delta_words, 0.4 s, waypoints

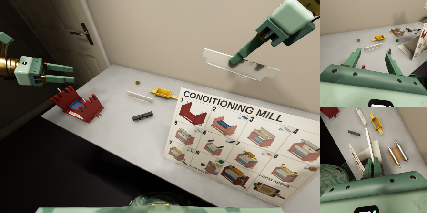R 202 137 281, -32 91 26, 65 1 76, 4. L -350 236 362, 76 44 47, 52 1 -86, 70. Base. Head 0 50. Camera 488, 0 77 64, 100 0 0

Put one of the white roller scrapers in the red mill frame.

R left 2 up 1 tipaway 0 close 4 L left 1 tipaway 0 B517596531 E500500
